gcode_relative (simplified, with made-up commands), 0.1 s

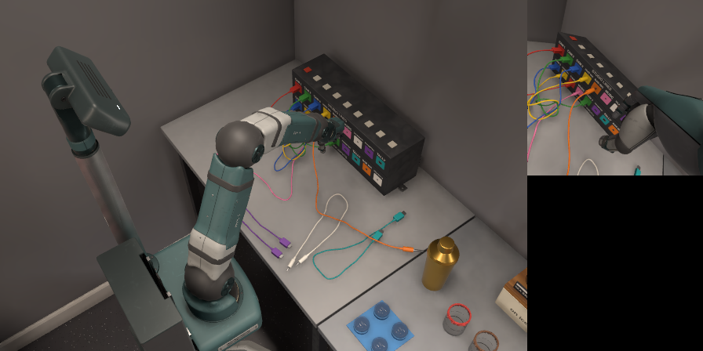R 587 244 218, 1 12 -99, 97 26 4, 25, tips 15 19 124, 15 74 125, 6 44 75. Base. Camera -115 -640 1497, 29 55 -78, 84 -54 -6

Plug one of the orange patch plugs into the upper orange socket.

G91 G1 X-0.4 Y1.6 Z-0.8 A-0.8 B-0.3 C1.2 S21.0
M100 (thumb) -0.1 5.1 0.0
M100 (index) 0.1 -4.2 0.0
